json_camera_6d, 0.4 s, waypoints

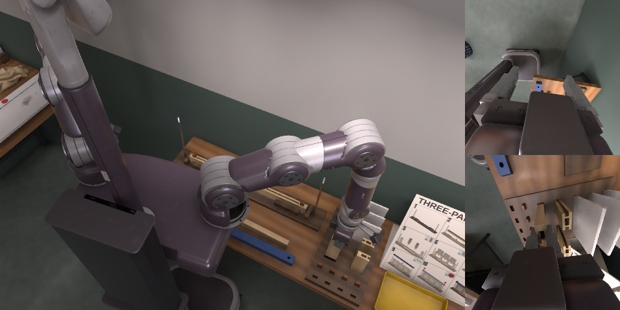R 347 277 1207, 3 62 78, 49 -69 53, 18. L -474 -22 1400, 2 63 78, 49 -68 54, 94. Base. Camera 1276, -2 -62 -78
{"right": {"position": [0.347, 0.277, 1.207], "rotation": [-0.871, -0.366, 0.329, 0.491, -0.690, 0.532], "gripper": 0.018}, "left": {"position": [-0.474, -0.022, 1.400], "rotation": [-0.871, -0.371, 0.323, 0.492, -0.681, 0.543], "gripper": 0.094}, "base": [0.000, 0.000, 0.000]}

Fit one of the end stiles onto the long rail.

{"right": {"position": [0.300, 0.220, 1.176], "rotation": [-0.871, -0.369, 0.326, 0.491, -0.689, 0.534], "gripper": 0.000}, "left": {"position": [-0.475, -0.022, 1.400], "rotation": [-0.868, -0.372, 0.327, 0.495, -0.680, 0.541], "gripper": 0.094}, "base": [0.000, 0.001, 0.000]}
